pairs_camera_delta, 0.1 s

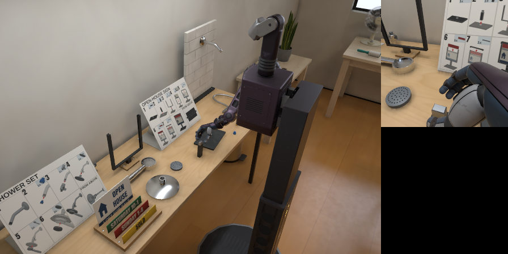R 59 69 1717, -39 92 -3, -83 -34 44, 37, tips 13 15 104, 18 64 105, 4 65 105, -10 66 102, -23 67 92. Base. Camera 1161, 3 -82 -58

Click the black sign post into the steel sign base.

position x=+7 y=+11 z=+6 grip=-1 thumb thumb_x=+0 thumb_y=+1 thumb_z=+0 index index_x=+0 index_y=-1 index_z=+0 middle middle_x=+0 middle_y=+0 middle_z=+0 ring ring_x=+0 ring_y=-2 ring_z=+0 little little_x=+0 little_y=-2 little_z=+0
